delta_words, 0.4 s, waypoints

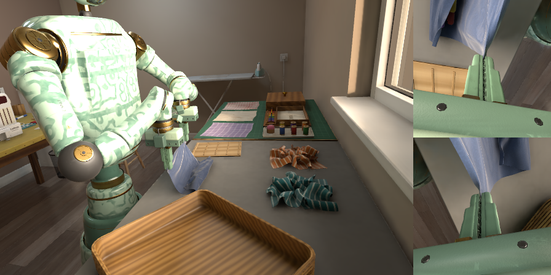R -153 354 785, 0 100 0, 97 0 -25, 2. L -112 333 985, 0 100 1, -98 0 19, 2. Base. Camera 454, -3 33 95, 100 8 0

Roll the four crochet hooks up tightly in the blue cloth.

R right 30 up 11 near 10 cw 1 close 2 L right 38 up 14 near 12 cw 2 close 2 B500500500
